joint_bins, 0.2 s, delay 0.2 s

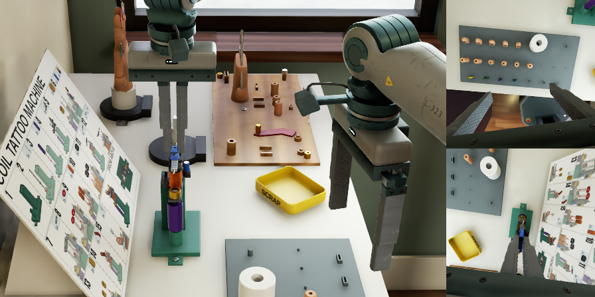R joints 81 17 -78 71 78 -96 -24, 720 -85 178, 0 0 -100, 97 -23 0, 10. L joints 73 42 -73 118 81 -101 73, 528 196 178, 0 0 -100, 0 -100 0, 128. Torso joints 756. Base. Camera 914 925 767, -23 -83 -50, -97 25 1

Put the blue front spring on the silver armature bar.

127 128 128 128 128 128 128 15 128 128 128 128 128 128 128 255 128 128 128 128
